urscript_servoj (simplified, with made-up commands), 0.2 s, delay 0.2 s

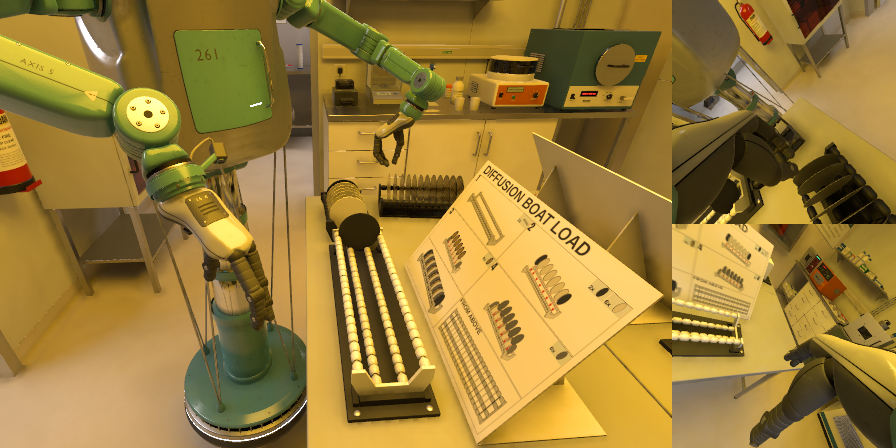R joints 84 56 -113 106 36 -48 79, 487 -274 213, 0 0 -100, 100 0 0, 96, tips 15 -12 123, 21 106 124, 4 106 125. L joints 21 67 -40 98 91 -90 -119, 280 389 165, 10 9 -99, 75 65 13, 7, tips 15 -36 124, 21 -58 125, 4 -58 125. Torso joints 519. Base. Camera 818 -456 517, -57 65 -50, 75 66 1
right: servoj([1.4744, 0.9692, -1.9790, 1.8556, 0.6300, -0.8406, 1.3711])
right: rq_move(0)
right: set_thumb([0.015, -0.012, 0.123])
right: set_index([0.021, 0.106, 0.124])
right: set_middle([0.004, 0.106, 0.125])
left: servoj([0.3688, 1.1657, -0.7028, 1.7185, 1.5907, -1.5747, -2.0746])
left: rq_move(237)
left: set_thumb([0.015, -0.036, 0.124])
left: set_index([0.021, -0.058, 0.125])
left: set_middle([0.004, -0.058, 0.125])
set_torso([0.519])
set_base([0.000, 0.000, 0.0000])

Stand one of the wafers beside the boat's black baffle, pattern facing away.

left: servoj([0.3510, 1.1342, -0.7249, 1.6674, 1.5464, -1.5467, -2.1439])
left: rq_move(238)
set_base([0.000, 0.000, -0.0001])
